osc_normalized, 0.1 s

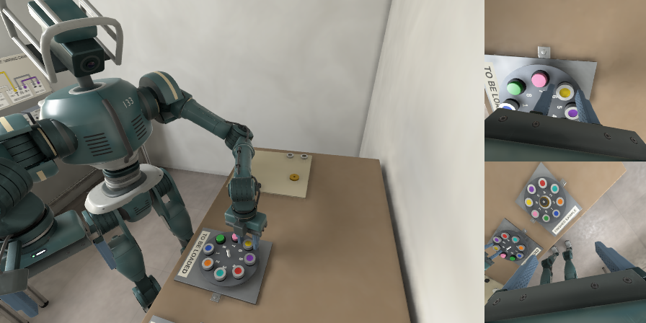R 477 -271 1165, 0 0 -100, -18 -98 0, 110. L 518 106 915, 0 -1 -100, 97 23 0, 41. Base. Camera 866 -233 1542, -58 59 -56, 75 66 -9

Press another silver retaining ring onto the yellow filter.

[0.000, 0.000, 0.000, 0.000, 0.000, 0.000, -1.00, 0.000, 0.000, 0.000, 0.000, 0.000, 0.000, 0.23, 0.000, 0.000, 0.000]
